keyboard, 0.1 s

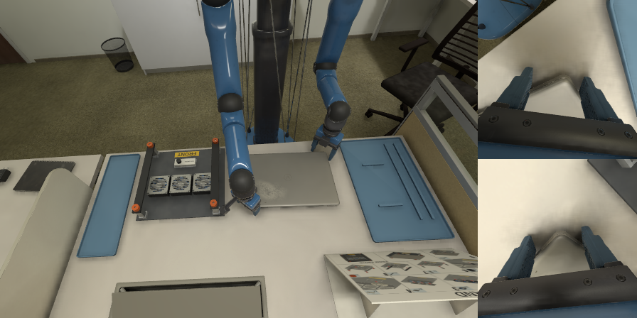R -14 830 352, 6 99 8, -76 -1 65, 70. L 311 831 587, -5 99 -9, 77 -2 -64, 72. Base. Camera 1598, -5 83 56, 100 6 0

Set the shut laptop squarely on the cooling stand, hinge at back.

R> x1 L> x2 B -4 0 0.0
